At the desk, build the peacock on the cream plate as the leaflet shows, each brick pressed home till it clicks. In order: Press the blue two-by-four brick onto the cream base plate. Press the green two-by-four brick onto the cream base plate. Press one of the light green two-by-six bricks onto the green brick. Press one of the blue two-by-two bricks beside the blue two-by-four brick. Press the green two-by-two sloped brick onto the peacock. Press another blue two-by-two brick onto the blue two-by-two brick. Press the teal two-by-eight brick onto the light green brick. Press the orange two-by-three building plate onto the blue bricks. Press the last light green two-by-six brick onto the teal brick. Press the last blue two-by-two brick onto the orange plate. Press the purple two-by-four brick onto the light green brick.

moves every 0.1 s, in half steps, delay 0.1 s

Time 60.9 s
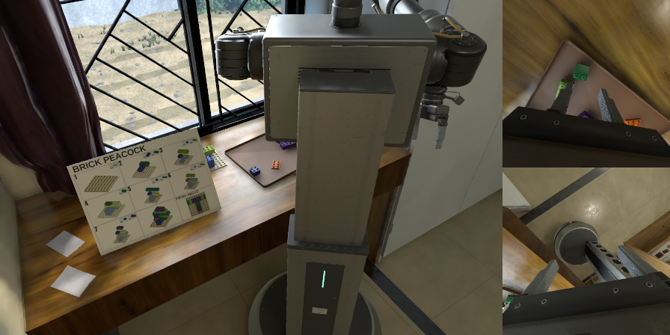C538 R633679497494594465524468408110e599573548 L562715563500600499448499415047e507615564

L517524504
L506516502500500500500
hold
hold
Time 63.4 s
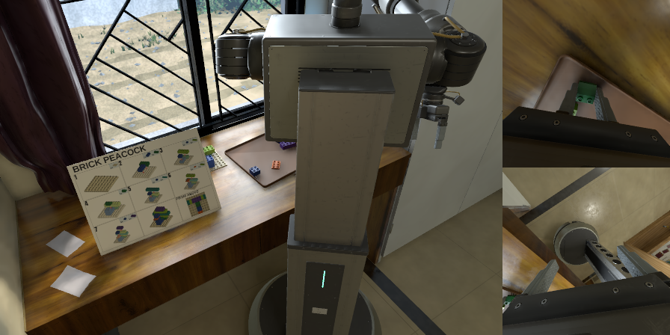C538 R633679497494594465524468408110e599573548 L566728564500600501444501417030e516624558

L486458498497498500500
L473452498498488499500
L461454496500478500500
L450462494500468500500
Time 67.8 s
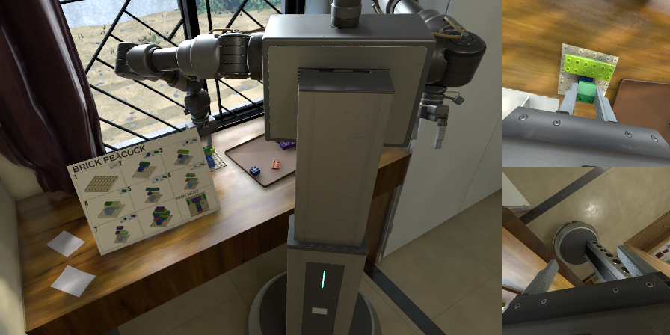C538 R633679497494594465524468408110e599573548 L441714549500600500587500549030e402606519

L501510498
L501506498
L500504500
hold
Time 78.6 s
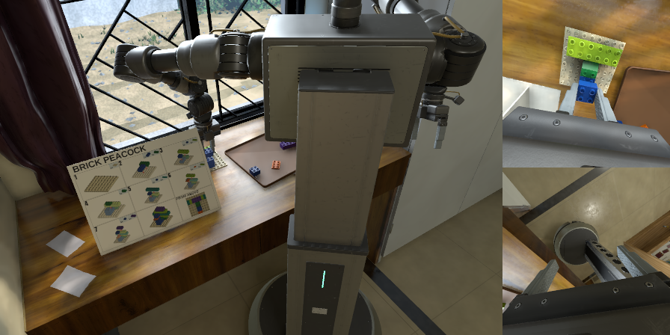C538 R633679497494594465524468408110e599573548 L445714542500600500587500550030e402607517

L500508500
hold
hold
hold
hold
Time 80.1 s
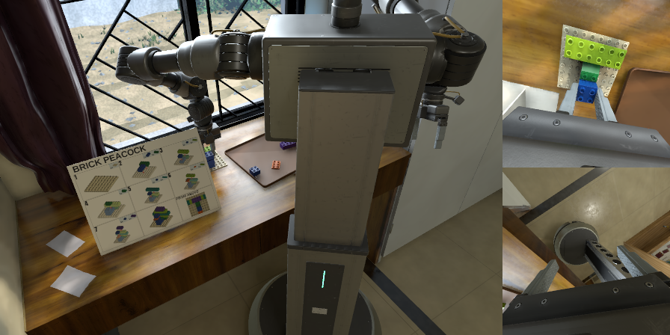C538 R633679497494594465524468408110e599573548 L445717542501600499587500549030e403609518

L500514500
L500518500
hold
hold
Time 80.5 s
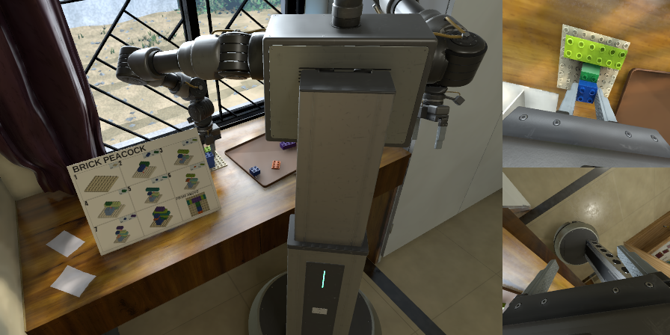C538 R633679497494594465524468408110e599573548 L445718542500600500587500549030e403610518

hold
L500506500
L500500500
hold
L500498500499500502517
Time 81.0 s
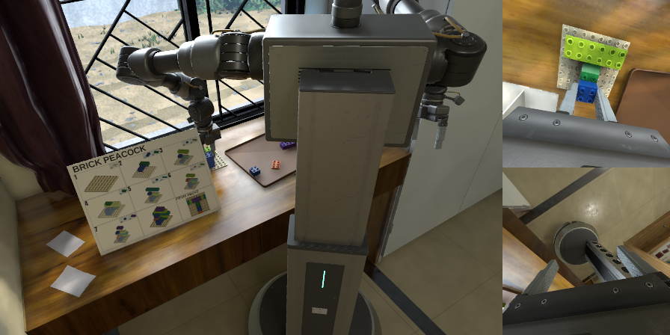C538 R633679497494594465524468408110e599574548 L445718542501600500587500549030e403610518

hold
hold
hold
hold
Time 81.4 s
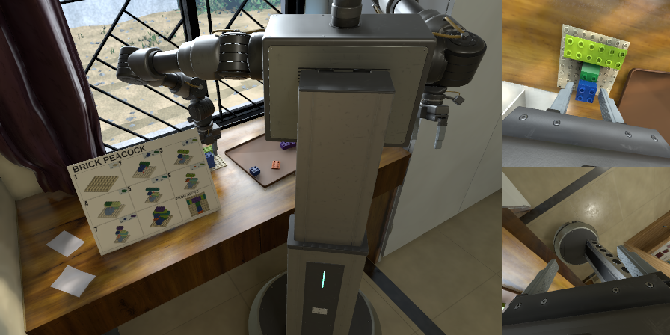C538 R633679497494594465524468408110e599573548 L445718542500600499587500549047e403610518

hold
L504486501
L509470505
L525458516
L542458528500502500500e517490535
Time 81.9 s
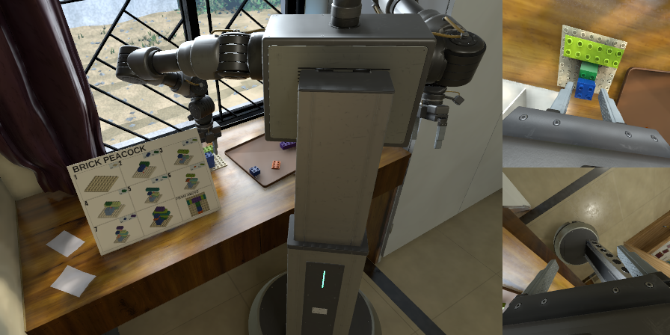C538 R633679497494594465524467408110e599573548 L446715542500600499587500549047e403609518

L562470542500512500500e535500558
L572484551500522500500
L580494557500530500500
L580498554500536500500
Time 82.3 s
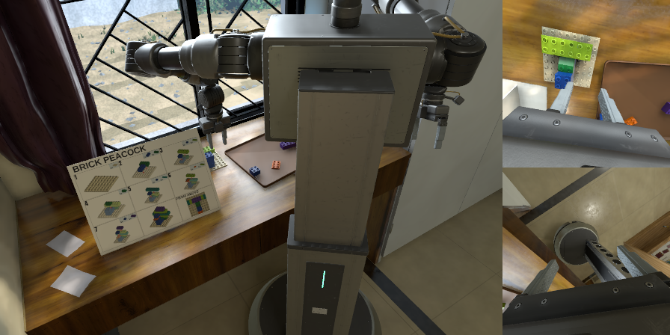C538 R633679497494594465524468408110e599573548 L457709550500600500591500542047e409609528

L580500554500540500500
L580502552500540500500
L580502554500540500500
L580502554500540500500
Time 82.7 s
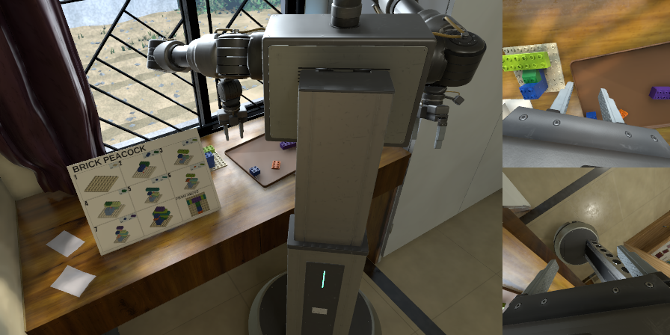C538 R633679497494594465524468408110e599573548 L473709561500600499599500517047e422612543

L580504554500538500500
L580504554500538500500e581500553
L578504553500538500500
L578504556503538500500
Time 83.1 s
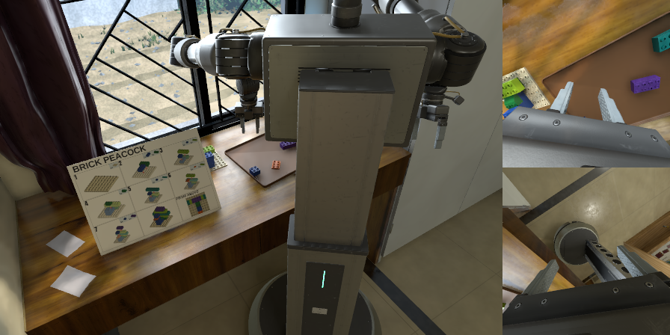C538 R633679497494594465524468408110e599573548 L489710572500600499599500489047e438614554

L580504554503540500500
L578504553500540500500
L578504553500538500500
L580504554501538498500
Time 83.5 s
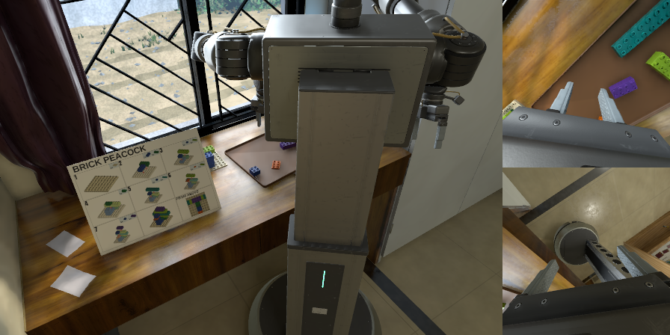C538 R633679497494594465524468408110e599573548 L505711584500600499592500461047e456614562

L578504553501538498500
L578506553503540500500
L572510551502538501500
L568514547500538500500
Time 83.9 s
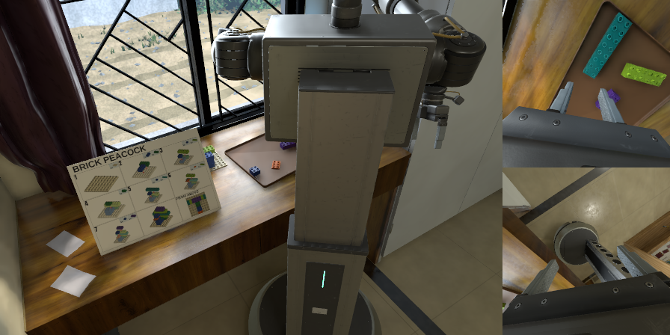C538 R633679497494594465524468408110e599573548 L522712595500600499578500437047e477614567

L556520537501534498500
L541524526503528500500
L523524517503516500500
L511520509
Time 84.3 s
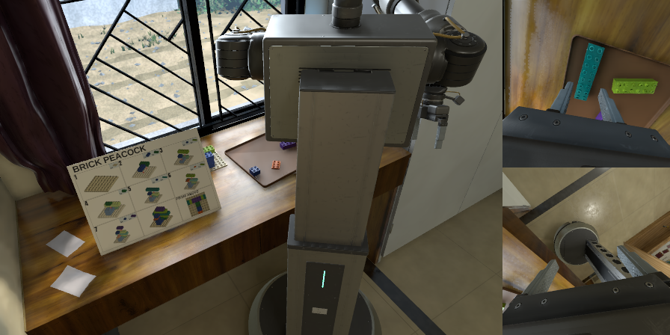C538 R633679497494594465524468408110e599573548 L533716603500600500561500421047e496616566

L502512504
L503506500500500500500
hold
hold
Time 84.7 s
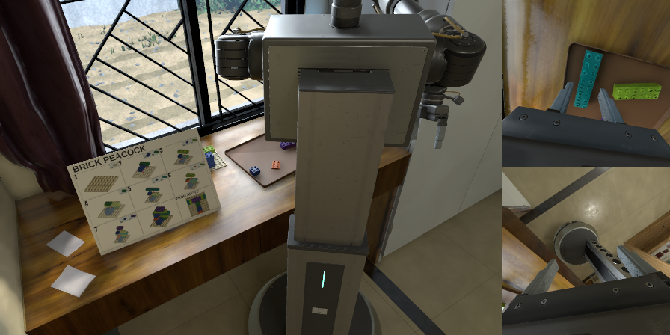C538 R633679497494594465524468408110e599573548 L535718604500600500559500419047e500618564

hold
L500518500
L502534501500502500500
L503540500
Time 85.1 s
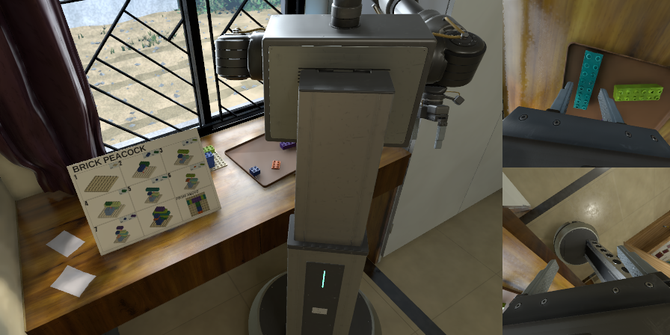C538 R633679497494594465524468408110e599573548 L535721604500600500559500419047e501618564

L502532501
L500526500
L500516500
hold
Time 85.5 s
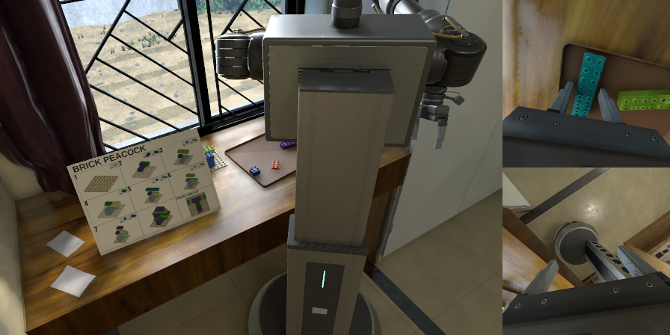C538 R633679497494594465524468408110e599573548 L535727604500600500558500419047e507624560

hold
L500500500500500500460
L500500500500500500460
L500500500500500500460
hold
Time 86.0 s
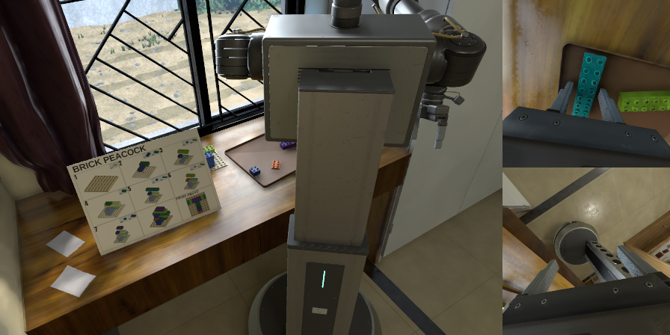C538 R633679497494594465524468408110e599573548 L535728604500600500558500419041e508625560

L500500500500500500466
hold
hold
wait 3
L498482499
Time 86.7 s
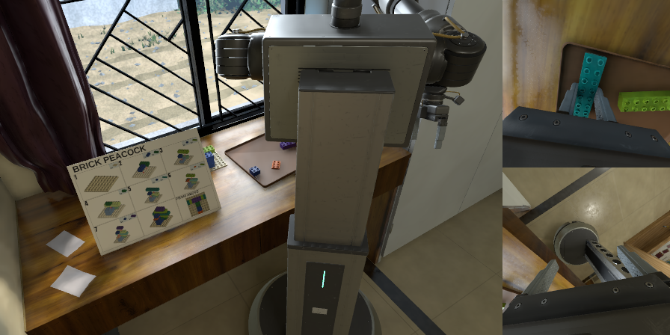C538 R633679497494594465524468408110e599573548 L535728604500600500558500419030e508625560

L493462496
L478442492
L463434482
L439436470498502499500
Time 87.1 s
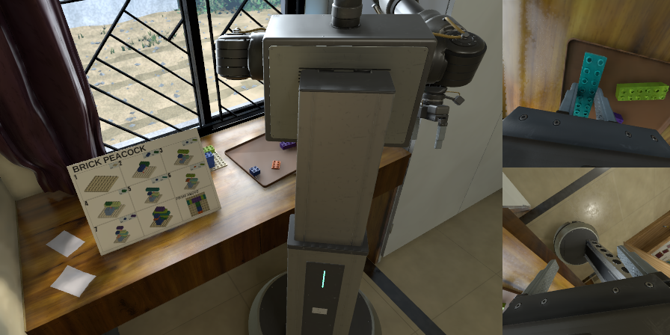C538 R633679497494594465524467408110e599573548 L533720603500600501558501419030e500619564

L419450460
L404470453498502499500
L401482450499504502500
L401488450
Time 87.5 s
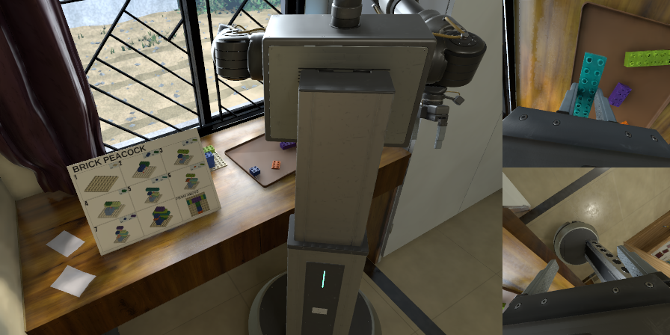C538 R633679497494594465524467408110e599573548 L516710595500600501557500418030e474611567

L401490450497502500500
L401490450498502499500e394480471
L402490451500504500500
L402488451
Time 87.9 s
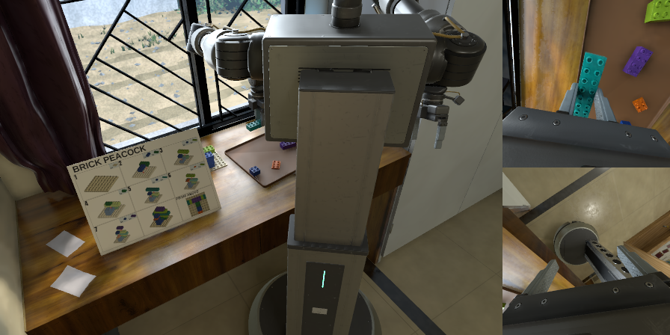C538 R633679497494594465524467408110e599573548 L496708585500600501555500416030e452608562

L402490451499502502500
L401490450498504499500
L402490451
L402492451500502500500
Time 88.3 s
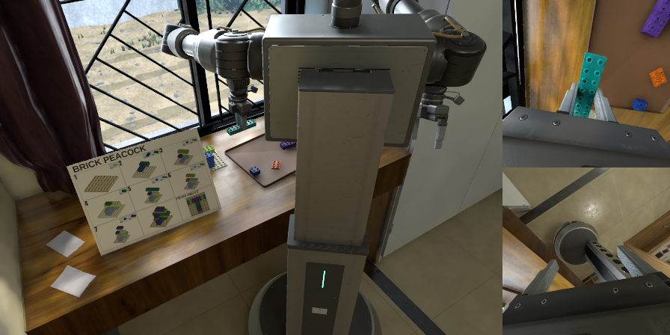C538 R633679497494594465524467408110e599573548 L475706575500600500553500415030e432604553

L402494451499502502500
L402498451499504502500
L402500451
L408506454500502500500
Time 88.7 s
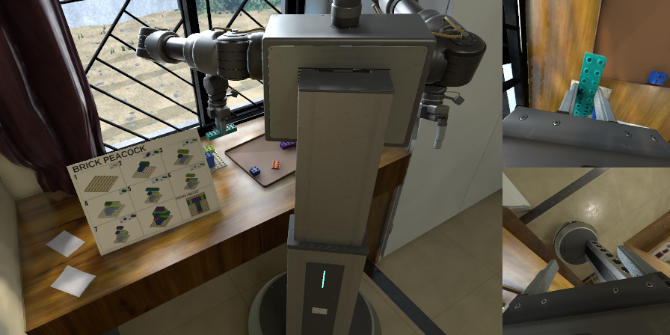C538 R633679497494594465524467408110e599573548 L455705565500600500551500414030e415601539

L416512457500502500500e452490436
L433524467500502500500e468494454
L453532478500502500500
L475532489
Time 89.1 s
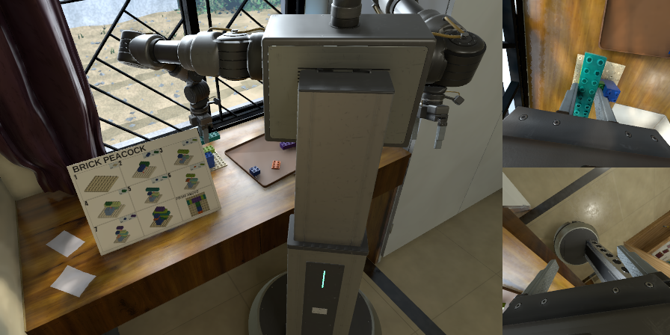C538 R633679497494594465524468408110e599573548 L439709557500600500550500413030e405600525

L488528495
L497520497
L500512497
L501506498
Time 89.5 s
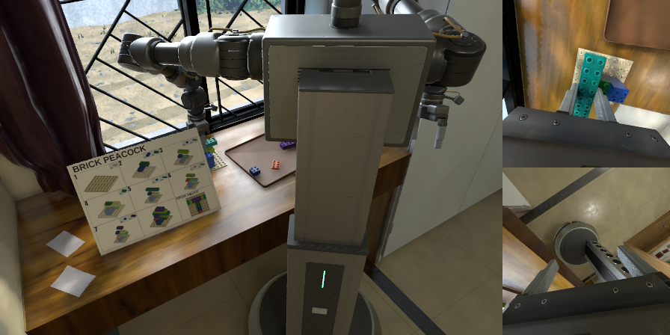C538 R633679497494594465524467408110e599573548 L437714556500600500549500413030e405602524

L502502501
hold
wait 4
L500502500
L502506501
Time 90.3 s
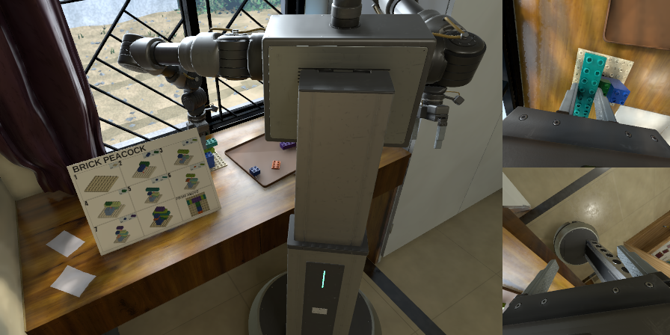C538 R633679497494594465524468408110e599573548 L437714556500600500549500413030e405602525

L502508501
L500508500
L498508499
L500510497
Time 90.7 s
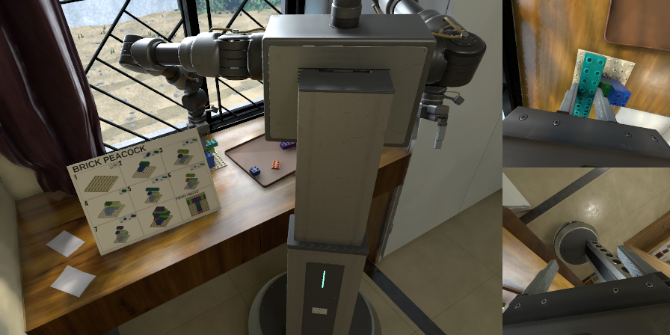C538 R633679497494594465524467408110e599573548 L437716556500600500549500413030e405603525

L501514498
L501522498
L500532500
L500540500
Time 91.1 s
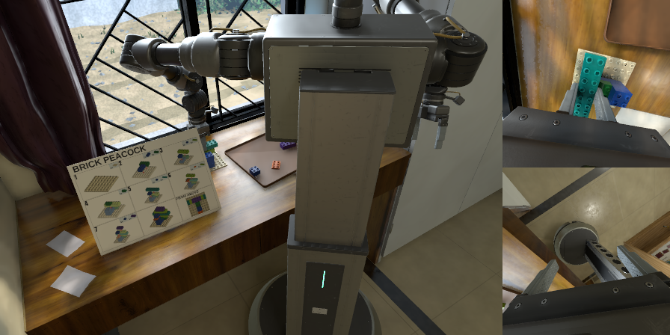C538 R633679497494594465524468408110e599573548 L437717556500600500549500413030e406604526

L501542498
hold
hold
L500542497
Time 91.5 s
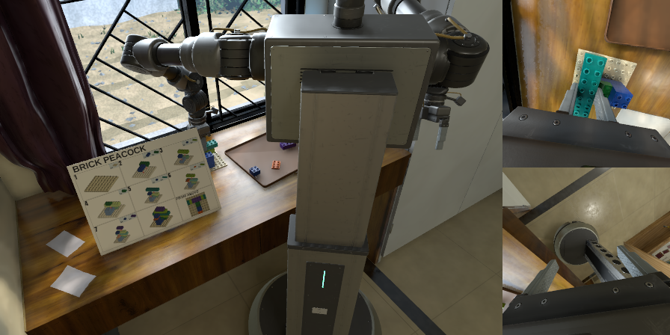C538 R634679496494594466524468408110e599574548 L437717556499600501550501413030e406604526

L500546497
hold
hold
hold
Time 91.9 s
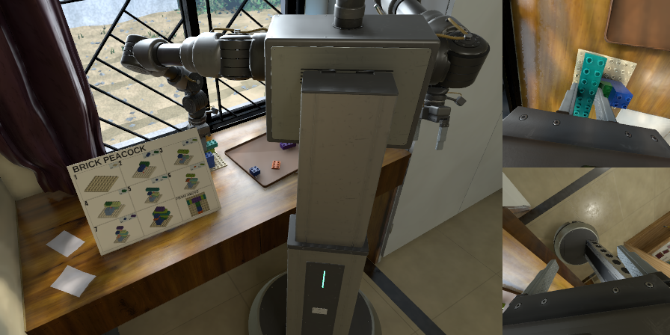C538 R634679496494594466524468408110e599574548 L437717556499600501550501413030e406604526

L500524500
L500504500
L500500500
L501498498500502500512
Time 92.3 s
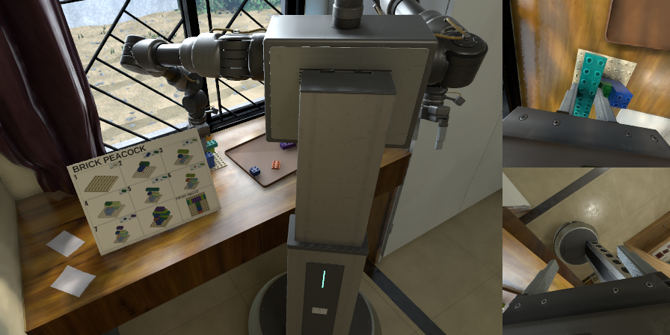C538 R633679497494594465524468408110e599574548 L437717556500600500550500413030e406604525

hold
hold
L500500500
hold
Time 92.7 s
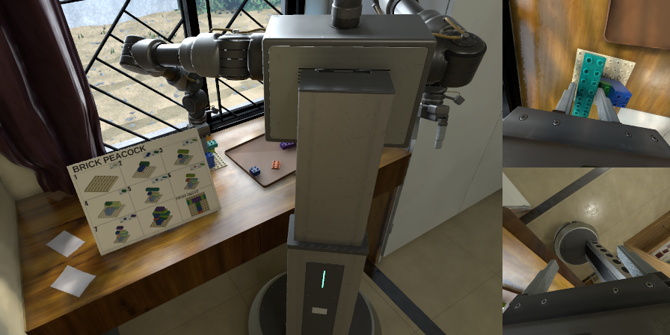C538 R633679497494594465524468408110e599573548 L437717556500600500549500413043e405604525

hold
L500496500
L500476500
L500456500
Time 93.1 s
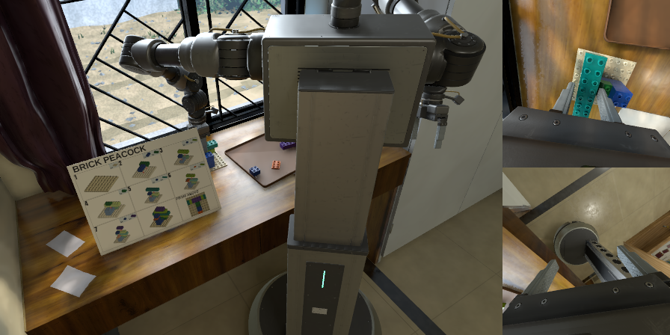C538 R633679497494594465524467408110e599573548 L437717556500600500549500413042e405604525

L500464500
hold
hold
L500502500500500500466
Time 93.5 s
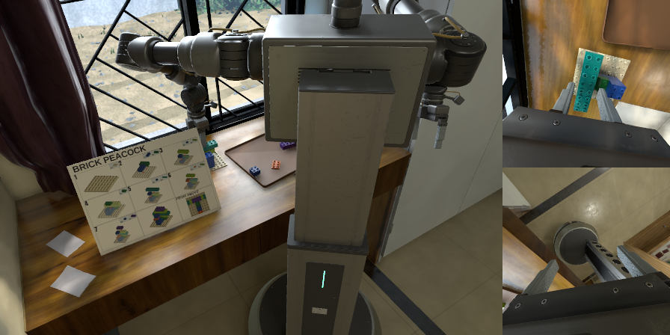C538 R633679497494594465524468408110e599573548 L437710556500600500549500413042e404601523

hold
hold
hold
hold
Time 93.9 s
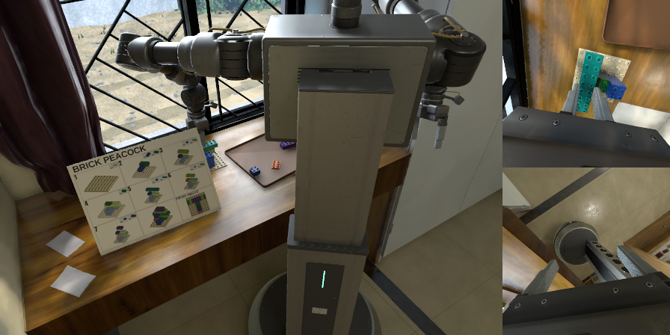C538 R633679497494594465524468408110e599573548 L437711556500600500549500413017e404601523

hold
L500502500
L500508500
L500516500
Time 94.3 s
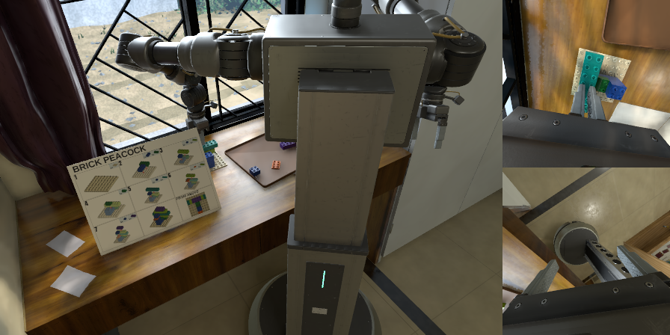C538 R633679497494594465524468408110e599573548 L437711556500600500549500413007e404601523

L501524498
L500528500
L500534500
L500544500498500499500
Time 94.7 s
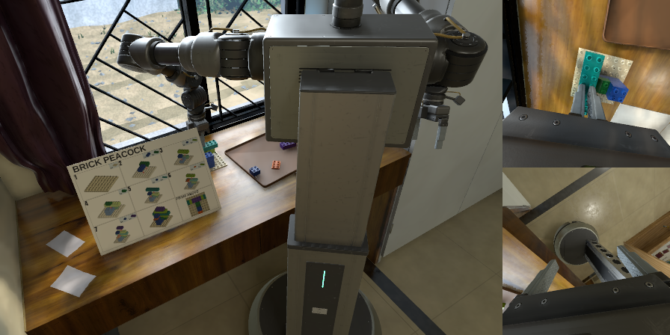C538 R634679497494594466524468408110e599573548 L437713556499600501549501413007e404602524

L500540500
hold
hold
hold
L500520500
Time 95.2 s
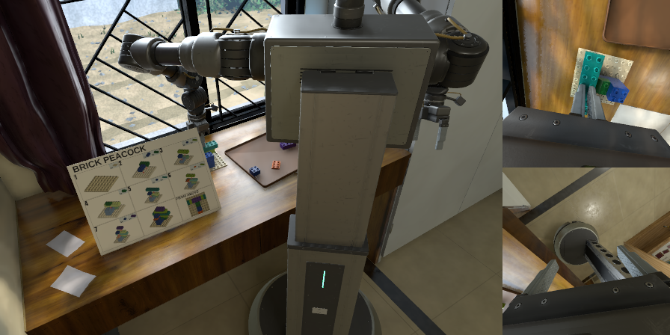C538 R634679496494594466524468408110e599574548 L437713556500600500549501413006e405603524

L500502500
L500494500
L503488500
L515478494e502488504
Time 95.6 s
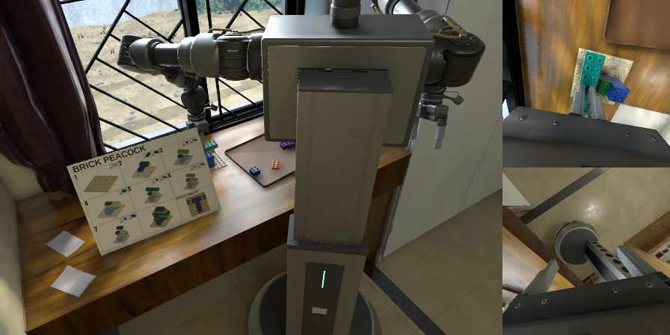C538 R633679498494594465524467409110e599574548 L437713556500600500549500413007e404603524

L533474492e505484512
L558480487500508500500e516498524
L581490482500516500540e524506536
L599496479500524500540
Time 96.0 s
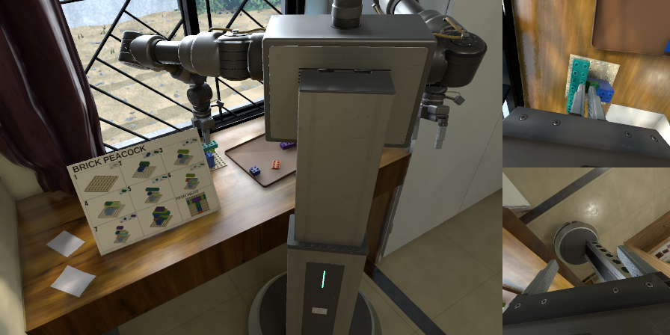C538 R633679497494594465524468408110e599573548 L446709554500600500546500411007e405601526

L607500475500528500540
L614502473500530500540
L613504472500528500528
L613506475500528500500
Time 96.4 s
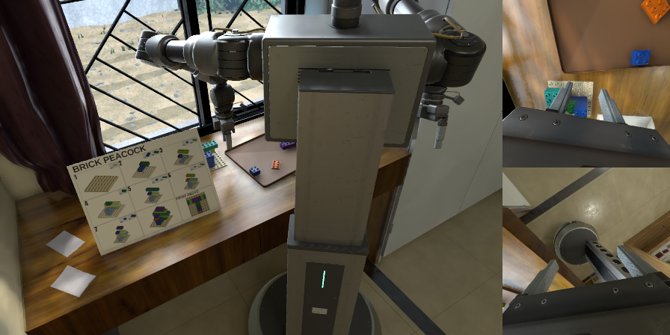C538 R633679497494594465524468408110e599573548 L467709549500600501528501404057e415605538

L611508474498530499500e600528574
L611510474498530499500
L610510475500528500500
L603514474500528500500
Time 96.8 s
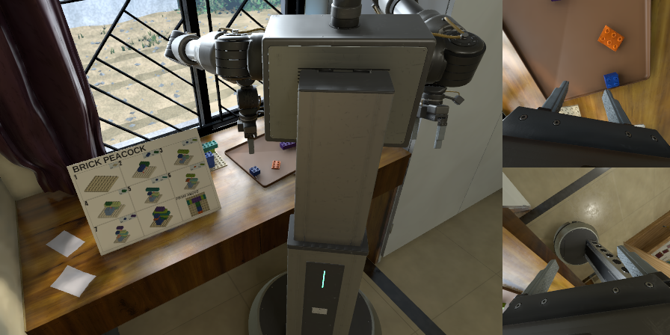C538 R633679497494594465524467408110e599573548 L490711544500600500507500400063e435611553

L596516476500528500500
L576522481500526500500
L560528485500522500500
L536528491
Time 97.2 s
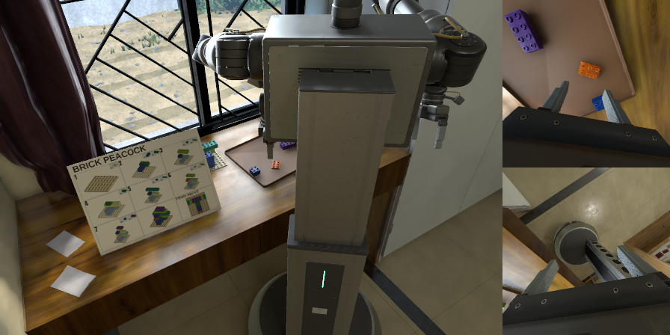C538 R633679497494594465524468408110e599573548 L509714539500600500488500401063e456618561

L519526496500504500500
hold
hold
L500500500
